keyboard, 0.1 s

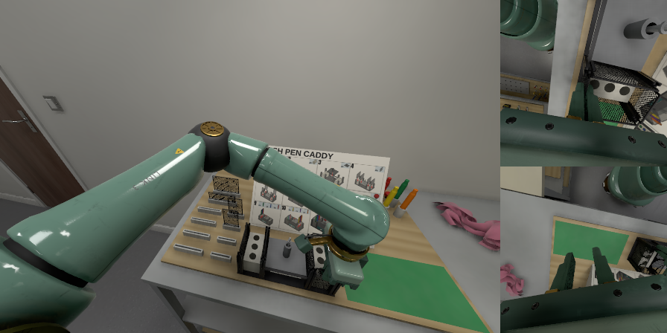R 445 265 118, 0 100 -1, -98 0 -21, 29. L 186 440 189, -1 100 1, 21 -1 98, 2. Base. Camera 546, 0 56 83, 100 0 0

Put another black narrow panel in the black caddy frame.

L> x2
